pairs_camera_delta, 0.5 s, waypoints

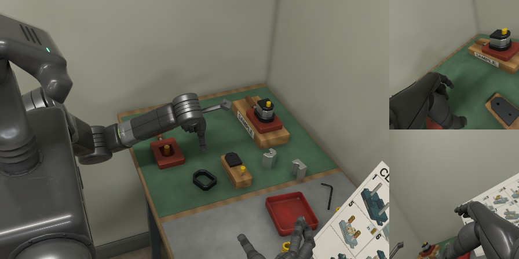R 147 195 822, 1 -53 85, 93 -30 -20, 96, tips 15 -12 123, 21 106 124, 4 106 125, -13 107 122, -28 104 102. L 21 23 1315, 18 74 65, 11 64 -76, 49, tips 15 -3 124, 15 -90 125, 7 -43 74, -10 -41 66, -21 -39 60. Base. Camera 955, 0 -77 -64

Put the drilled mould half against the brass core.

R: position x=+1 y=+0 z=+0 rotation rx=+0.0 ry=-0.1 rz=+0.0 | L: position x=+124 y=+14 z=-16 rotation rx=+1.8 ry=+6.7 rz=+32.2 grip=+1 thumb thumb_x=+0 thumb_y=-1 thumb_z=+0 index index_x=+0 index_y=+0 index_z=+0 middle middle_x=+0 middle_y=+0 middle_z=+0 ring ring_x=+0 ring_y=+0 ring_z=+0 little little_x=+0 little_y=+0 little_z=+0 | base forward=+0 left=+0 turn_left=+0.0
